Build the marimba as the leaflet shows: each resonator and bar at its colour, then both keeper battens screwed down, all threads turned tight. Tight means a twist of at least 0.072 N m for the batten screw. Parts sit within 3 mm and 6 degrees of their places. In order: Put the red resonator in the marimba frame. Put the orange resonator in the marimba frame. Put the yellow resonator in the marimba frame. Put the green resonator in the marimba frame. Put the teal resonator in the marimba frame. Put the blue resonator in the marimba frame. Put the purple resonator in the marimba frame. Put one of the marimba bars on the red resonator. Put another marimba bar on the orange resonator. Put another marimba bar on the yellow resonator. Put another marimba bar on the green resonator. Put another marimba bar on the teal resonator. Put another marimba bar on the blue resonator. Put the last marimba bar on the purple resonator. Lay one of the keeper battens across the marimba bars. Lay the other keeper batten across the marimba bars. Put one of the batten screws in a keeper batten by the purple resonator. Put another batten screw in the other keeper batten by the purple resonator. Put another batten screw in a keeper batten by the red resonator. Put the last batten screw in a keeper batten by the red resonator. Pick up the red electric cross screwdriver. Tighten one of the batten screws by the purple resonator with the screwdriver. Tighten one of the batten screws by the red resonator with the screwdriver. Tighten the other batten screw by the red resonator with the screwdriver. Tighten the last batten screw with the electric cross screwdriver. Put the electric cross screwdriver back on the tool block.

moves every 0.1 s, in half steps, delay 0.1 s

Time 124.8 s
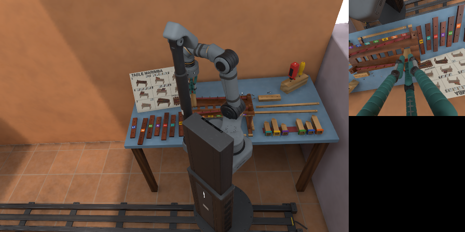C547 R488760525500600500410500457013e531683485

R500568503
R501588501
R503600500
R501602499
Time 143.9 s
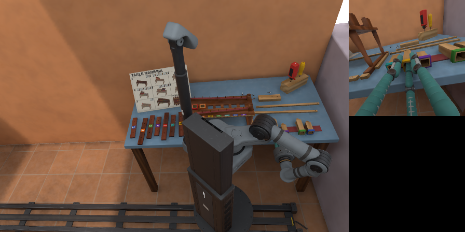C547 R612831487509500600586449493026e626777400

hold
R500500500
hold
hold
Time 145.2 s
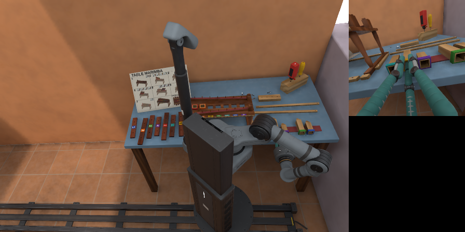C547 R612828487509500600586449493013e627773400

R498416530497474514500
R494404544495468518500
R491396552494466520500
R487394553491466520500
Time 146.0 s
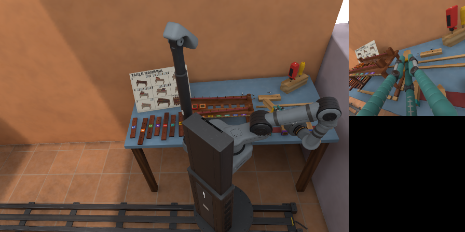C547 R609787506467515593589474536013e628714441

R461410552474478513500
R449418553469478510500
R435424553462478509500
R420434550456480503500
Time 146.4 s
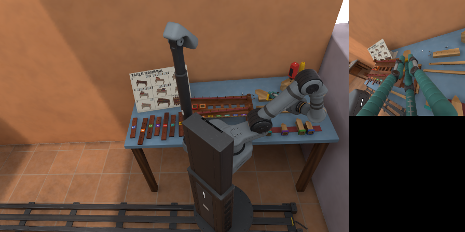C547 R600769517451532581584492554013e603692457

R412446547452480498500
R407458541451482494500
R404466535449486490500
R400472531451490486500
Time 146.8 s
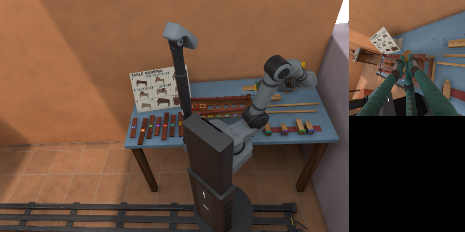C547 R581758527443560556576513564012e573684467

R396476526454494480500
R390482520454498474500
R386488513454502472500
R387494507460504472500
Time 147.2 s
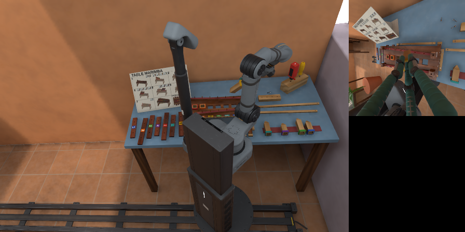C547 R558754532453584528577523559012e550683470

R389500505466506469500
R392508499473508468500
R394512495477510467500
R398516491484510468500
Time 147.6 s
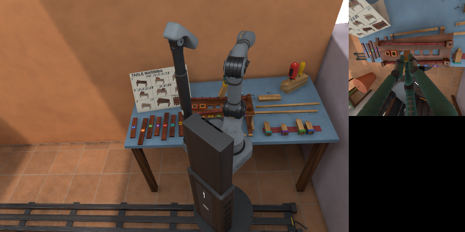C547 R534755534476597507585518550012e533683473

R407518491490508469500
R427524492495506474500
R448530494499504482500
R473532498
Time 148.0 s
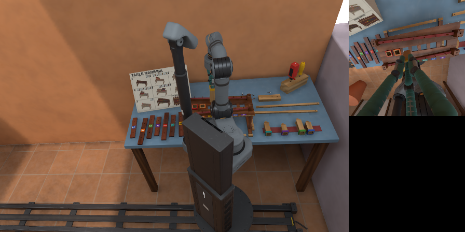C547 R516759532498600500590502544013e522683474

R492528500
R500518500
R501506499
hold
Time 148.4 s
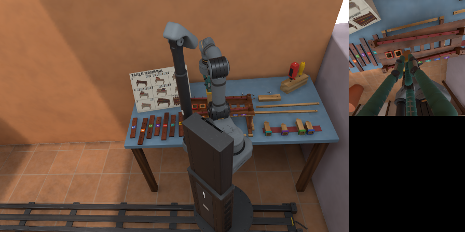C547 R514764532499600500590500544012e521683474

hold
R500500500499502499500
hold
R500500500
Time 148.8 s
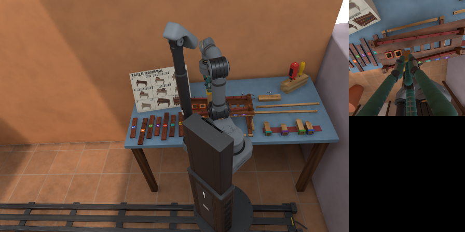C547 R514764532500600500590500543012e521683474

hold
R501502501
R501516501
R500536500501500499500
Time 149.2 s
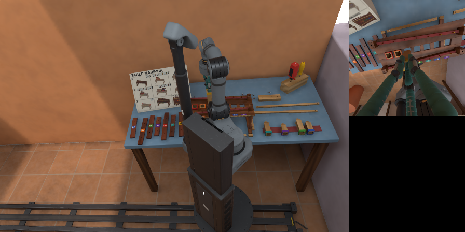C547 R514765532500600500590500543013e521683475

R500558500
R500572500
R500584500
R500586500
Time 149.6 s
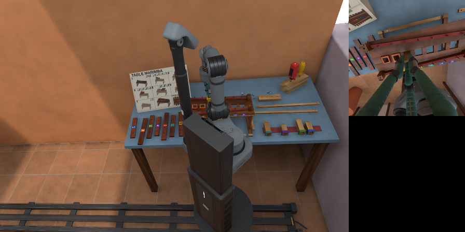C547 R514781533501600500590499543013e519683479

R501574499
R501558499
R500540500
R500526500
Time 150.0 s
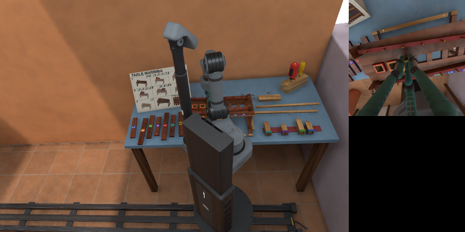C547 R514794532501600500590499543013e518683486

R500514500
R500504500500502500500
hold
hold
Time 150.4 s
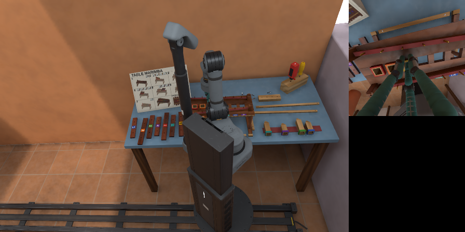C547 R514796532501600500591499543013e517684488

R500502500500500500513
hold
hold
hold
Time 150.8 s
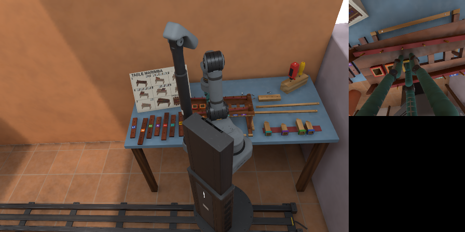C547 R514796532501600500591499542026e517684488

hold
hold
R500488500
R500468500
R513448502500498503500
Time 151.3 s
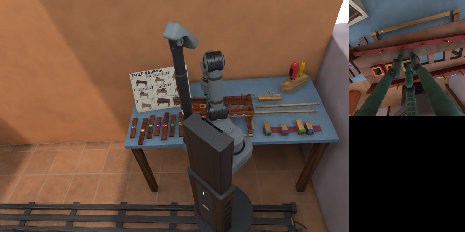C547 R514794532501600500591499542026e518683485

R535436503497496506500
R569440501497494511500
R603456499497492520500
R623472494499492525500
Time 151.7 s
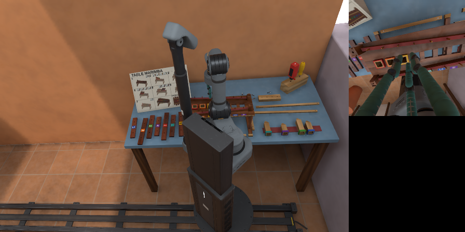C547 R525782532495600500589505546026e527683479

R629480489503490530500
R629486483509490530500
R630490478515492530500
R627498472519494529500
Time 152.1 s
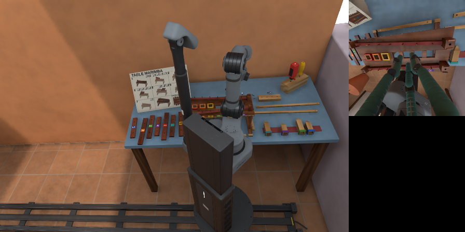C547 R552777529473596504582521552026e548683479

R626506467525494526500
R624514463529496525500
R620522459533498524500
R618532456538500520500
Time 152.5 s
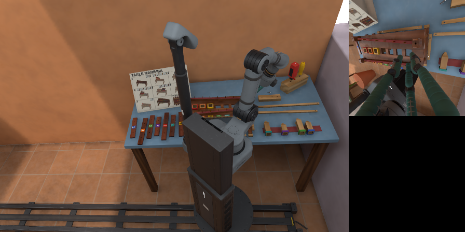C547 R578779521454586520576527560026e575685477

R613540451542502516500
R609548447545504510500
R604554444546508506500
R598560441548510502500
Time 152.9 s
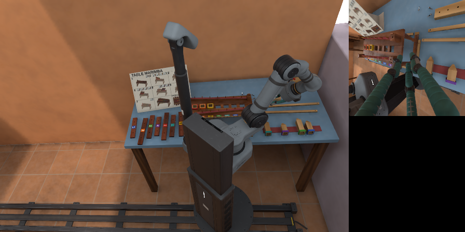C547 R602788509445570546574514566026e607696464

R593564438550514497500
R587568438550520495500
R583568436548524490500
R577568436547528486500
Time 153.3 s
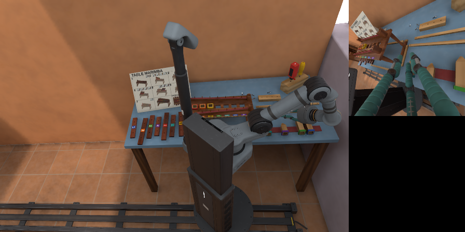C547 R622802496453547575581490557026e631718440

R571564439546532485500
R568562441543536484500
R564558443539538483500
R557554447535538481500
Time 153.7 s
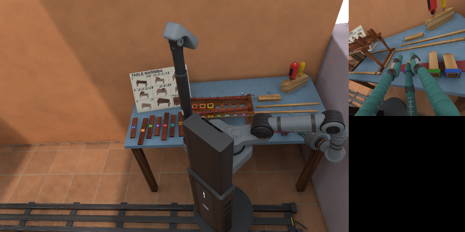C547 R637816482478522595589465528026e637747415

R551550449529536481500
R541546467523532484500
R529542492515524489500
R516534518507514493500
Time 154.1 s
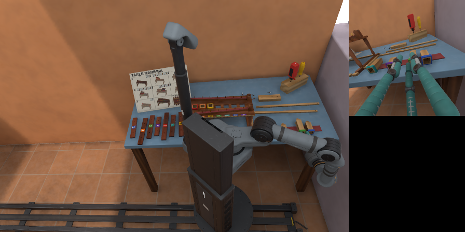C547 R647826472504502600587451498026e633769405

R508524529
R503514524
R502506511499502501500
R500502503
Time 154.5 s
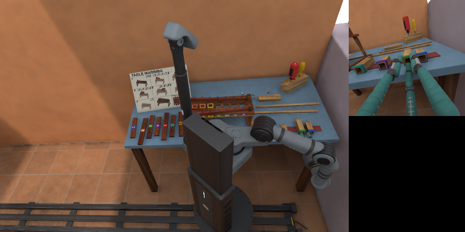C547 R649830476508500600586449493026e633773408

hold
hold
hold
R500500511
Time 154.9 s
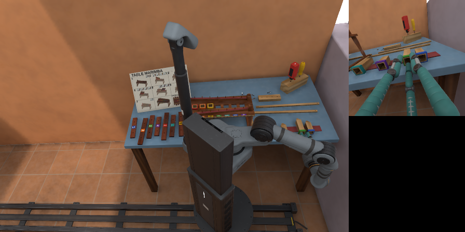C547 R649831476509500600586450492026e633773408

R499500523
R500500530
R502500528
R502500523
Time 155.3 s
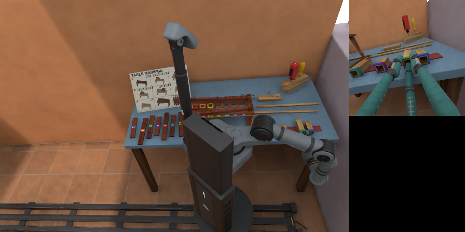C547 R649831482509500600586450493026e634773413

R501500518
R500498511
hold
R500500500
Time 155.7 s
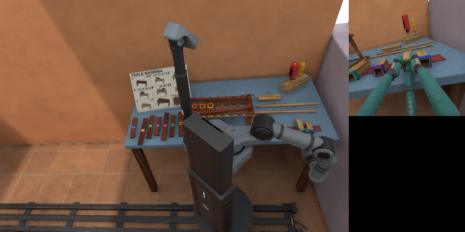C547 R649830484509500600586450493026e635772415

hold
R500500500500500500474
hold
hold
hold
